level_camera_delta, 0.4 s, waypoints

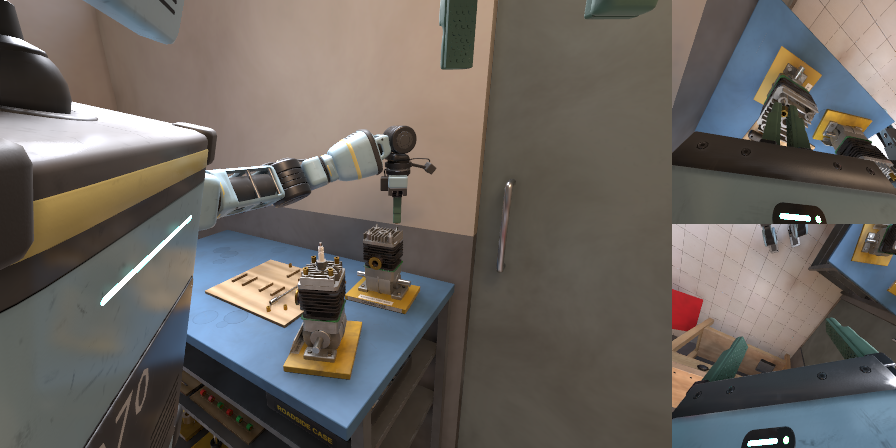R 95 -45 195, 0 100 0, -14 0 99, 110. L 157 255 862, -1 100 0, -18 0 -98, 9. Base. Camera 489, -1 30 96, 100 4 0

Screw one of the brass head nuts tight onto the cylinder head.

R500500500 L500504500500500500491 B500500500
